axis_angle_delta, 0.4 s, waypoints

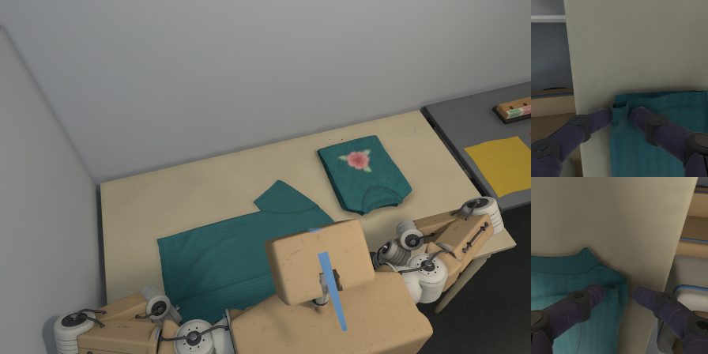R 225 -257 27, 19 29 -94, -98 0 -20, 23, tips 0 -21 146, 0 19 146. L 226 387 28, 20 9 -98, 98 0 20, 16, tips 0 18 146, 0 -15 146. Base. Camera -283 186 1409, 59 -15 -80, -28 -96 -3

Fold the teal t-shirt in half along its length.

right position: 3.6 -0.4 5.9; rotation: -0.21 0.98 -0.03 9.1; gripper: 3.2; thumb: 0.0 -0.5 0.0; index: 0.0 0.6 0.0
left position: 3.6 0.1 6.0; rotation: -0.03 1.00 -0.01 8.6; gripper: 3.2; thumb: 0.0 0.7 0.1; index: 0.0 -1.1 0.1
base: 0.0 0.0 0.0
